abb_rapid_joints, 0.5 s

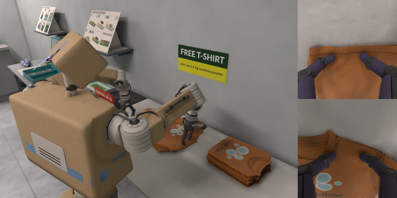R joints 99 13 -127 57 -57 30 -40, 511 -224 817, 0 13 -99, -100 0 0, 45, tips 0 -31 146, 0 31 146. L joints 99 6 -130 53 -54 33 -35, 516 183 817, 0 -12 -99, 100 0 0, 45, tips 0 31 146, 0 -31 146. Torso joints 452. Base. Camera -428 -670 1579, 72 53 -44, 57 -82 -5
T_ROB_R: MoveAbsJ [99.4,13.3,-127.1,56.8,-57.0,29.6,-40.1], vmax, fine, tool0;
T_ROB_R: g_MoveTo 45.1;
T_ROB_R: Set_thumb [0.0,-30.6,145.6];
T_ROB_R: Set_index [0.0,31.1,146.4];
T_ROB_L: MoveAbsJ [99.4,5.8,-130.5,53.0,-54.3,33.0,-34.7], vmax, fine, tool0;
T_ROB_L: g_MoveTo 45.4;
T_ROB_L: Set_thumb [0.0,31.3,145.9];
T_ROB_L: Set_index [0.0,-30.7,145.7];
Set_torso [452.0];
Set_base [0.0,0.0,0.0];

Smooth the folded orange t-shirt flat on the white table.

T_ROB_R: MoveAbsJ [98.9,13.1,-127.3,56.4,-56.8,29.7,-40.1], vmax, fine, tool0;
T_ROB_R: g_MoveTo 0.9;
T_ROB_R: Set_thumb [0.0,-6.6,138.5];
T_ROB_R: Set_index [0.0,-2.8,134.3];
T_ROB_L: MoveAbsJ [99.2,5.8,-130.4,53.2,-54.1,32.3,-34.5], vmax, fine, tool0;
T_ROB_L: g_MoveTo 29.9;
T_ROB_L: Set_thumb [0.0,21.5,146.0];
T_ROB_L: Set_index [0.0,-30.9,147.1];
Set_base [0.1,0.0,0.0];
